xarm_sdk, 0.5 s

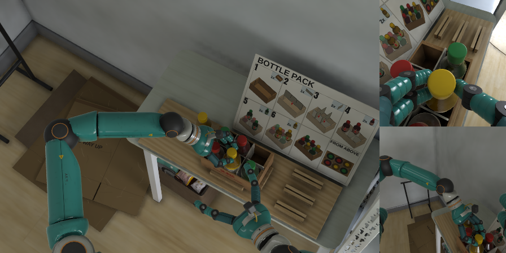R 385 -49 455, 47 85 -24, 88 -48 3, 126, tips 0 -75 146, 12 74 147, -12 74 147. L 573 27 167, 22 -66 -71, -95 -31 -1, 21, tips 0 19 145, 12 -20 146, -12 -18 146. Camera 2 -255 1768, 34 25 -91, 45 -89 -7
right.set_servo_cartesian([384.8, -49.4, 454.5, 173.0, -75.8, 68.1])
right.set_gripper_position(850)
right.move_thumb(0.0, -74.9, 145.6)
right.move_index(11.5, 73.6, 146.7)
right.move_middle(-11.5, 73.6, 146.7)
left.set_servo_cartesian([573.1, 27.4, 167.1, -179.1, -44.4, -72.8])
left.set_gripper_position(142)
left.move_thumb(0.0, 19.3, 145.0)
left.move_index(11.5, -19.5, 146.3)
left.move_middle(-11.5, -18.1, 146.2)

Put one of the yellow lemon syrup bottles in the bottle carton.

right.set_servo_cartesian([384.6, -49.3, 454.7, 172.9, -75.8, 68.2])
left.set_servo_cartesian([573.5, 28.2, 141.0, -179.2, -44.4, -72.7])
left.set_gripper_position(40)
left.move_thumb(0.0, 2.4, 138.0)
left.move_index(11.5, -5.0, 141.3)
left.move_middle(-11.5, -6.7, 142.2)
